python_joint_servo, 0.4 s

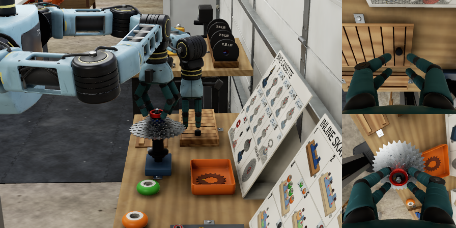R joints 90 27 -82 100 -89 98 -83, 443 -53 168, 0 0 -100, 92 -39 0, 36, tips 18 -26 131, 19 26 131, -19 26 131, -19 -26 131. L joints 87 28 -94 79 -92 84 -38, 537 121 71, 0 0 -100, 0 -100 0, 30, tips 19 23 131, 19 -23 131, -19 -23 131, -19 23 131. Torso joints 706. Base. Camera 502 -1459 682, -1 94 -35, 100 1 -2
right.servo_j([1.566, 0.465, -1.427, 1.749, -1.553, 1.712, -1.454])
right.gripper.move(0.036)
right.move_thumb(0.018, -0.026, 0.131)
right.move_index(0.019, 0.026, 0.131)
right.move_middle(-0.019, 0.026, 0.131)
right.move_ring(-0.019, -0.026, 0.131)
left.servo_j([1.514, 0.489, -1.648, 1.387, -1.602, 1.458, -0.670])
left.gripper.move(0.030)
left.move_thumb(0.019, 0.023, 0.131)
left.move_index(0.019, -0.023, 0.131)
left.move_middle(-0.019, -0.023, 0.131)
left.move_ring(-0.019, 0.023, 0.131)
torso.move(0.706)
base.move(0.000, 0.000, 0.000)

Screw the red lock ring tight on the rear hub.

right.servo_j([1.559, 0.462, -1.419, 1.748, -1.559, 1.718, -2.397])
right.gripper.move(0.030)
right.move_thumb(0.018, -0.025, 0.131)
right.move_index(0.019, 0.024, 0.131)
right.move_middle(-0.019, 0.024, 0.131)
right.move_ring(-0.019, -0.024, 0.131)
left.gripper.move(0.029)
left.move_thumb(0.019, 0.023, 0.130)
